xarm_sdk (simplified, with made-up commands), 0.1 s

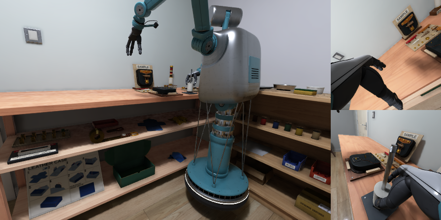R 390 -76 905, -24 44 -87, 88 48 0, 34, tips 14 12 124, 15 77 126, 6 45 63. L 351 510 1097, 0 0 -100, -100 0 0, 96, tips 15 12 123, 21 -106 124, 4 -106 125. Base. Camera -470 998 996, 71 -66 -24, -67 -74 5
right.set_servo_cartesian([389.7, -75.7, 905.4, 179.8, -29.9, 119.0])
right.set_gripper_position(299)
right.move_thumb(14.4, 12.1, 124.5)
right.move_index(15.1, 77.2, 125.5)
right.move_middle(6.3, 44.6, 63.2)
left.set_servo_cartesian([351.5, 509.9, 1097.1, 180.0, 0.0, -90.0])
left.set_gripper_position(850)
left.move_thumb(15.2, 11.9, 123.1)
left.move_index(21.2, -105.6, 124.3)
left.move_middle(4.1, -106.2, 125.3)
base.move(0.0, 0.0, 0.0)

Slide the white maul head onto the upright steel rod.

right.set_servo_cartesian([395.6, -86.3, 910.4, 179.8, -29.9, 119.0])
right.set_gripper_position(383)
right.move_thumb(15.4, 5.1, 124.5)
right.move_index(15.1, 87.2, 125.5)
right.move_middle(6.3, 43.7, 68.2)
left.set_servo_cartesian([351.3, 509.7, 1097.0, 180.0, 0.0, -90.0])
base.move(-0.1, 0.1, 0.0)
